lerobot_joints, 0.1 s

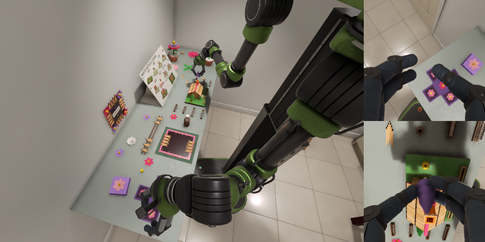R joints 80 4 93 39 -86 108, 228 -625 148, 1 4 -100, -99 10 -1, 14, tips 0 -15 145, 12 14 146, -12 17 146. L joints 33 5 136 40 -104 104, 482 398 421, 43 30 -85, 57 -82 0, 20, tips 0 19 145, 12 -18 147, -12 -18 147. Torso joints 816. Base. Camera 418 459 935, -5 -61 -79, -100 2 5
{"right_j1.pos": 79.6, "right_j2.pos": 4.4, "right_j3.pos": 92.6, "right_j4.pos": 39.2, "right_j5.pos": -86.5, "right_j6.pos": 108.3, "right_grip.pos": 11, "right_thumb_x.pos": 0.0, "right_thumb_y.pos": -15.4, "right_thumb_z.pos": 144.8, "right_index_x.pos": 11.5, "right_index_y.pos": 14.3, "right_index_z.pos": 145.8, "right_middle_x.pos": -11.5, "right_middle_y.pos": 16.5, "right_middle_z.pos": 146.3, "left_j1.pos": 32.6, "left_j2.pos": 4.9, "left_j3.pos": 136.5, "left_j4.pos": 40.2, "left_j5.pos": -104.1, "left_j6.pos": 103.9, "left_grip.pos": 16, "left_thumb_x.pos": 0.0, "left_thumb_y.pos": 19.1, "left_thumb_z.pos": 145.5, "left_index_x.pos": 11.5, "left_index_y.pos": -17.6, "left_index_z.pos": 146.8, "left_middle_x.pos": -11.5, "left_middle_y.pos": -17.6, "left_middle_z.pos": 146.8, "t1.pos": 816.2, "forward.pos": 0.0, "left.pos": 0.0, "turn_left.pos": 0.0}

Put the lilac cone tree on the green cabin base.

{"right_j1.pos": 79.6, "right_j2.pos": 4.6, "right_j3.pos": 85.1, "right_j4.pos": 39.9, "right_j5.pos": -80.8, "right_j6.pos": 103.6, "right_grip.pos": 0, "right_thumb_x.pos": 0.0, "right_thumb_y.pos": -8.7, "right_thumb_z.pos": 142.3, "right_index_x.pos": 11.5, "right_index_y.pos": 10.2, "right_index_z.pos": 145.0, "right_middle_x.pos": -11.5, "right_middle_y.pos": 8.9, "right_middle_z.pos": 143.6, "left_j1.pos": 32.6, "left_j2.pos": 4.9, "left_j3.pos": 136.5, "left_j4.pos": 40.2, "left_j5.pos": -104.0, "left_j6.pos": 103.9, "left_grip.pos": 16, "left_thumb_x.pos": 0.0, "left_thumb_y.pos": 19.4, "left_thumb_z.pos": 145.6, "left_index_x.pos": 11.5, "left_index_y.pos": -17.9, "left_index_z.pos": 147.2, "left_middle_x.pos": -11.5, "left_middle_y.pos": -18.0, "left_middle_z.pos": 147.2, "t1.pos": 816.2, "forward.pos": 0.0, "left.pos": -0.1, "turn_left.pos": 0.0}
